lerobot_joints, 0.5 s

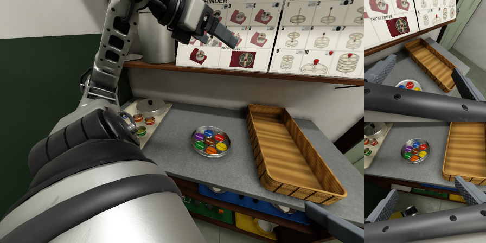R joints 54 31 -37 142 -111 89 25, 331 -14 272, 34 68 -65, 89 -45 -1, 110. L joints 18 81 40 129 -91 84 29, 376 344 453, 89 -16 -43, -17 -99 1, 110. Torso joints 395. Base. Camera 88 72 481, 44 66 -62, 83 -55 0
{"right_j1.pos": 54.3, "right_j2.pos": 31.1, "right_j3.pos": -36.6, "right_j4.pos": 142.2, "right_j5.pos": -110.9, "right_j6.pos": 89.4, "right_j7.pos": 25.5, "right_grip.pos": 100, "left_j1.pos": 17.8, "left_j2.pos": 80.7, "left_j3.pos": 40.4, "left_j4.pos": 129.5, "left_j5.pos": -91.2, "left_j6.pos": 84.4, "left_j7.pos": 28.8, "left_grip.pos": 100, "t1.pos": 394.9, "forward.pos": 0.0, "left.pos": 0.0, "turn_left.pos": 0.0}

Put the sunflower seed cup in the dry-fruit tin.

{"right_j1.pos": 54.2, "right_j2.pos": 31.1, "right_j3.pos": -36.6, "right_j4.pos": 142.3, "right_j5.pos": -110.9, "right_j6.pos": 89.3, "right_j7.pos": 25.5, "right_grip.pos": 100, "left_j1.pos": 17.8, "left_j2.pos": 81.0, "left_j3.pos": 40.2, "left_j4.pos": 129.5, "left_j5.pos": -91.2, "left_j6.pos": 84.1, "left_j7.pos": 29.0, "left_grip.pos": 100, "t1.pos": 394.9, "forward.pos": 0.0, "left.pos": 0.0, "turn_left.pos": 11.8}
